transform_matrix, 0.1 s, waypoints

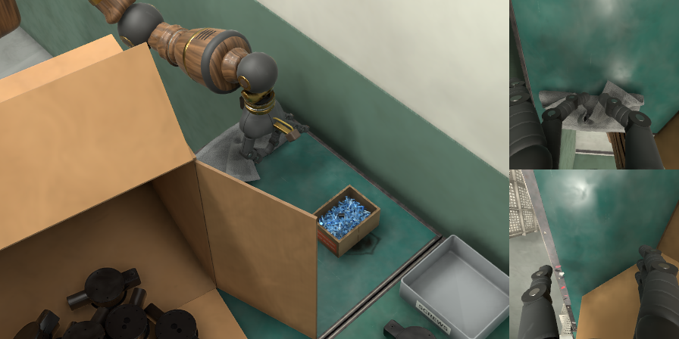R 661 -452 819, 0 0 -100, 0 100 0, 126, tips 0 -75 145, 23 74 147, 0 74 147, -23 74 147. L 609 386 810, 0 0 -100, 3 -100 0, 12, tips 0 16 145, 23 -100 131, 0 -14 146, -23 -100 131. Camera 1477 -308 2166, -49 38 -79, 66 75 -6
right matrix: -1.000 0.000 -0.001 0.661 0.000 1.000 0.000 -0.452 0.001 0.000 -1.000 0.819; gripper: 0.126; thumb: 0.000 -0.075 0.145; index: 0.023 0.074 0.147; middle: 0.000 0.074 0.147; ring: -0.023 0.074 0.147
left matrix: 0.999 0.033 -0.003 0.609 0.033 -0.999 0.003 0.386 -0.003 -0.003 -1.000 0.810; gripper: 0.012; thumb: 0.000 0.016 0.145; index: 0.023 -0.100 0.131; middle: 0.000 -0.014 0.146; ring: -0.023 -0.100 0.131

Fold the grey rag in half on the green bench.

right matrix: -1.000 0.000 -0.001 0.661 0.000 1.000 0.000 -0.453 0.001 0.000 -1.000 0.819
left matrix: 0.999 0.033 -0.003 0.607 0.033 -0.999 0.003 0.387 -0.003 -0.003 -1.000 0.809; gripper: 0.011; thumb: 0.000 0.015 0.145; index: 0.023 -0.102 0.129; middle: 0.000 -0.013 0.146; ring: -0.023 -0.102 0.129
